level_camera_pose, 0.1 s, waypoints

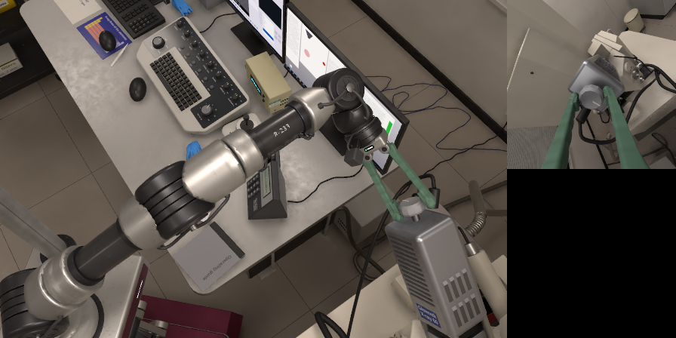R 265 871 366, 55 56 -62, -78 61 -14, 48. Camera 2279, -3 89 46, 100 4 0
R566718341555556438422561486048

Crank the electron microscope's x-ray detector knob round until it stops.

R567718341556555438422561484068
